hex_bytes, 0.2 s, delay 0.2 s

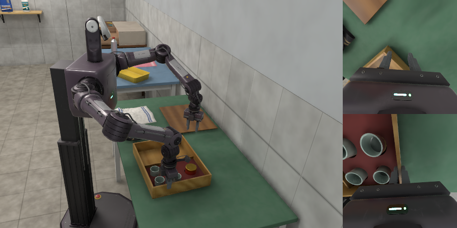R 29 963 1046, 0 100 0, 35 0 -94, 8. L 168 902 1480, 0 100 0, 91 0 -41, 45. Base. Camera 1027, 2 48 88, 100 -5 0

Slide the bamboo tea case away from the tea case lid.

78492A8058008077E3FFB7FB804800800800800975800800800
